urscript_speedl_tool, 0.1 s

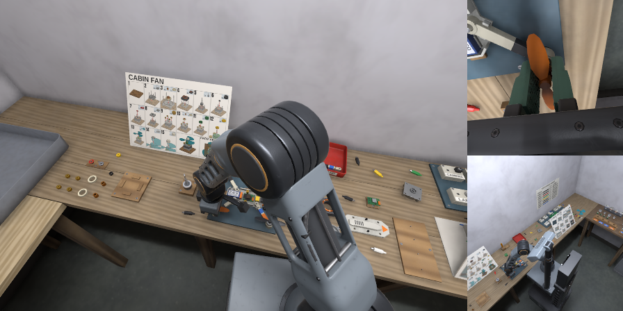R -63 693 321, -1 100 0, -23 0 -97, 17. Base. Head 8 52. Camera 748, 0 79 62, 100 0 0

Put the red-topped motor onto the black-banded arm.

speedl(in_tool([0.000, 0.000, 0.023, 0.00, 0.00, 0.00]), a=5)
rq_move(219)
set_base([0.000, 0.000, 0.00])
set_head([0.00, 0.00])
